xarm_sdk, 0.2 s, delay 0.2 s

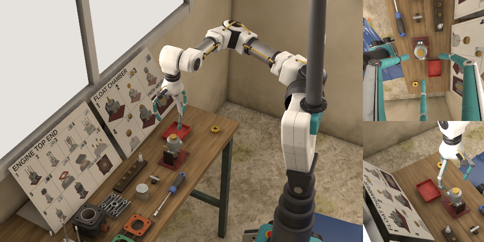R 529 -12 194, 0 0 -100, 72 -70 0, 95, tips 0 -52 199, 48 27 200, -48 27 200. Camera -106 1427 1544, 29 -70 -65, -93 -38 -1
arm.set_servo_cartesian([529.2, -12.1, 193.9, 179.9, 0.3, 45.9])
arm.set_gripper_position(459)
arm.move_thumb(0.0, -51.6, 199.2)
arm.move_index(47.5, 27.1, 199.6)
arm.move_middle(-47.5, 27.1, 199.6)

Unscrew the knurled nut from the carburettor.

arm.set_servo_cartesian([522.2, 13.4, 136.0, 179.9, 0.0, 28.9])
arm.set_gripper_position(278)
arm.move_thumb(0.0, -31.4, 199.3)
arm.move_index(29.7, 17.2, 199.6)
arm.move_middle(-29.8, 17.1, 199.6)
